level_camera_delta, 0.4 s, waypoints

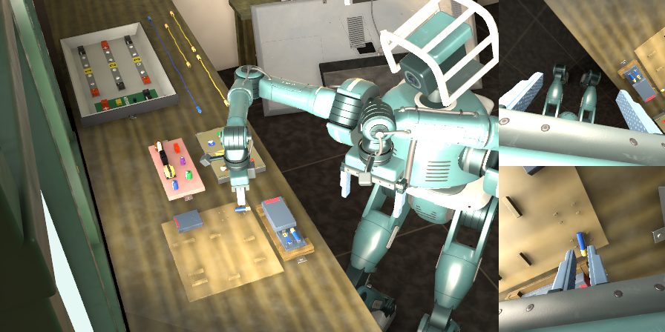R -99 1190 1280, 0 100 0, -10 0 100, 18. L 200 940 983, 0 100 0, -82 0 57, 110. Base. Camera 1241, -4 64 76, 100 6 0

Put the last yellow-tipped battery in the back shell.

R502534499500499500500 B500500500
